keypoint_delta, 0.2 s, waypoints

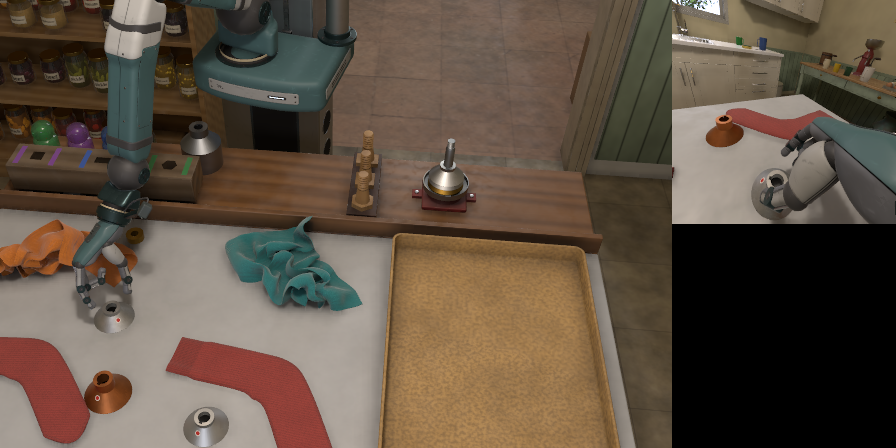R -423 1097 930, 25 87 -43, -86 0 -50, 34, tips 15 13 124, 16 81 126, 6 43 74. Base. Camera 1163, 0 70 72, 100 0 0

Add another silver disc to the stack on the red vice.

R497514502502500502494500498t500499500i500500500m500500500 B500500500
